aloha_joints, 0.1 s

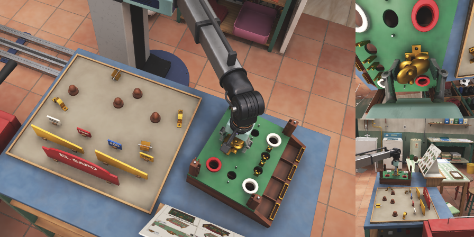R joints 50 95 185 185 0 -95 49, 577 -637 106, 0 0 -100, -99 16 0, 67. Torso joints 628. Base. Camera 562 -1203 1147, -16 48 -86, 93 37 4
[0.881, 1.662, 0.185, 0.185, 0.004, -1.660, 0.849, 0.70, 0.628, 0.000, 0.000, 0.000]

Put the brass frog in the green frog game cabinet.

[0.881, 1.656, 0.185, 0.185, 0.004, -1.654, 0.849, 0.58, 0.628, 0.000, 0.000, 0.000]
